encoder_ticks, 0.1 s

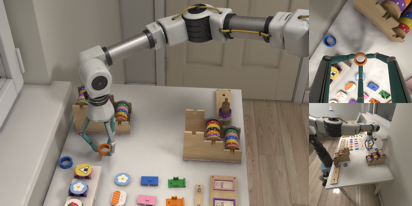R joints 79 46 -85 61 -97 80 20, 650 -338 51, 0 0 -100, -100 7 0, 37, tips 0 -25 198, 22 14 199, -21 13 199. Torso joints 326. Base. Camera 629 727 1115, -10 -76 -64, -99 15 -2
2942,2576,1084,2748,947,2961,2270,37,0,-25,198,22,14,199,-21,13,199,326,0,0,2048

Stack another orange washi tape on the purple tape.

2968,2687,1073,2921,960,2988,2333,23,0,-6,193,-1,-2,190,3,-2,190,326,0,0,2048
